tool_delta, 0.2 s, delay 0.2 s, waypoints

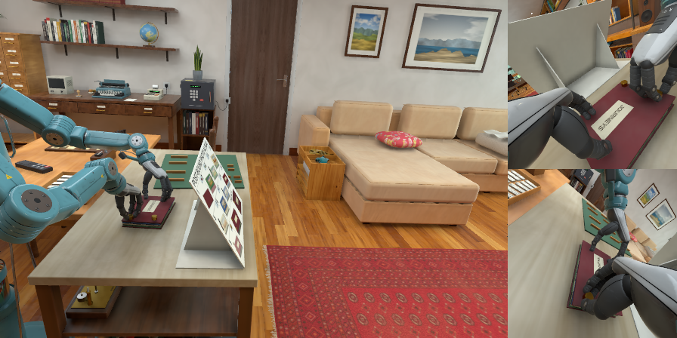R -384 548 943, -1 100 -1, 41 1 91, 10, tips 15 33 123, 24 56 125, 6 60 126. L -340 547 1080, -4 94 -34, -95 7 30, 56, tips 19 -13 124, 21 -83 125, 5 -83 125. Base. Camera 1388, 2 36 93, 100 -6 0

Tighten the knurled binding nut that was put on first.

R499501500500500558490t503524490i497489495m499484492 L497503505499500500502t497503500i500500500m499500500 B500500500
